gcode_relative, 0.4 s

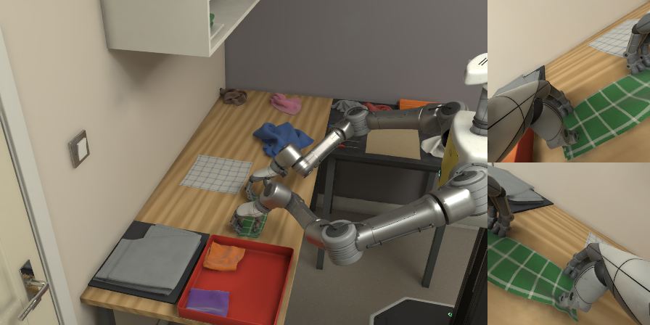R 776 -103 18, 2 12 -99, 100 1 2, 36, tips 14 25 134, 25 77 135, 7 76 135, -11 77 131. L 774 87 18, 1 -12 -99, -100 -1 -1, 35, tips 14 -25 134, 24 -76 135, 7 -76 135, -11 -77 132. Base. Camera 428 1484 1195, 21 -82 -53, -97 -25 0

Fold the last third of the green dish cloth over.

T1 G91 G1 X-20.1 Y0.1 Z0.4 A0.0 B0.0 C0.0 S35.1
T1 M100 (thumb) 0.4 1.4 0.0
T1 M100 (ring) 0.0 -1.1 0.0
T2 G91 G1 X-19.6 Y-1.0 Z0.1 A0.0 B0.0 C0.0 S35.6
T2 M100 (middle) -0.9 -0.8 0.3
